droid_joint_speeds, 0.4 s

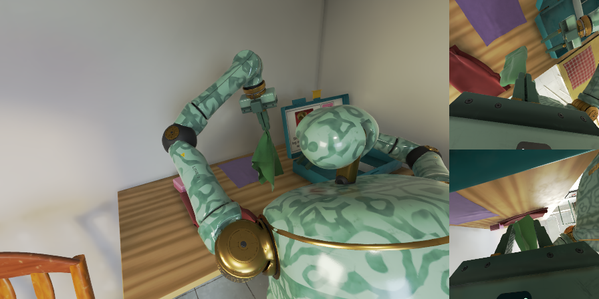R joints 107 49 -69 96 -74 90 -85, 561 -117 118, -20 79 -58, -97 -25 0, 40. L joints 144 23 -69 84 164 -130 93, 526 54 311, 12 -30 -94, -49 -85 21, 2. Torso joints 87. Base. Camera -150 305 544, 91 -14 -40, -18 -98 -8

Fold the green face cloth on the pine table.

[0.00, 0.00, 0.00, 0.00, 0.00, 0.00, 0.00, 0.64, -0.03, 0.03, 0.07, 0.07, -0.01, -0.04, -0.44, 1.00, 0.001, 0.000, 0.000, 0.000]
